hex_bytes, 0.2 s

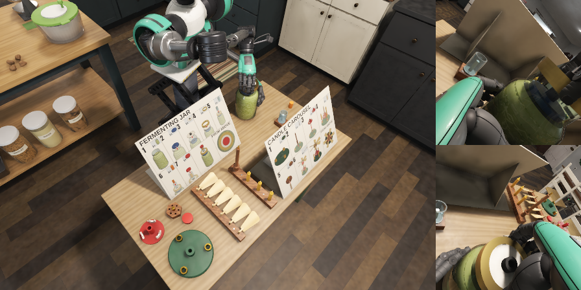R 137 839 922, -1 100 -2, 8 -2 -100, 85, tips 14 -6 125, 22 94 125, 3 94 126, -13 88 122, -28 87 109. L 145 938 936, -52 15 -84, -85 0 53, 96, tips 15 13 122, 21 -105 124, 4 -105 125, -13 -104 122, -27 -99 105. Base. Camera 1040, -1 82 57, 100 1 0

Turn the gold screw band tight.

7F38058088127E3CCB45F800800800800800800800800800800800800800800800800800800800800800160800800800800800800800800800800800800800800800800800800
